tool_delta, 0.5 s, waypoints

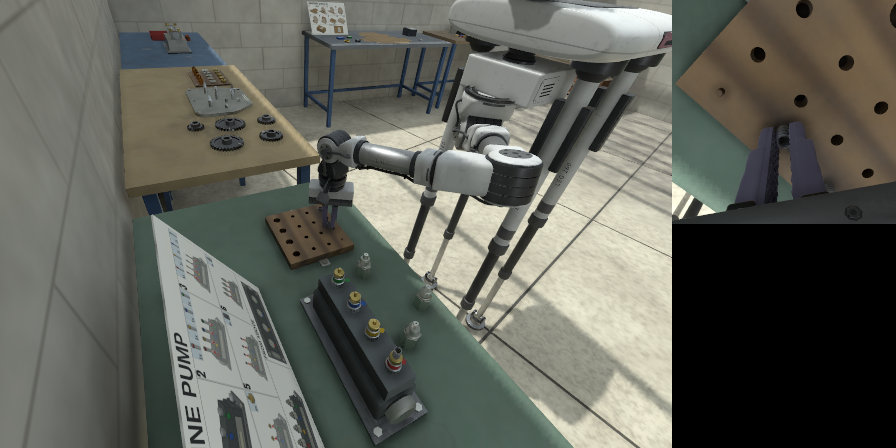R 23 550 671, 0 100 0, -100 0 3, 11. Base. Camera 596, 5 64 77, 100 -8 0

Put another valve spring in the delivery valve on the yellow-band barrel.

R636469409500500500489
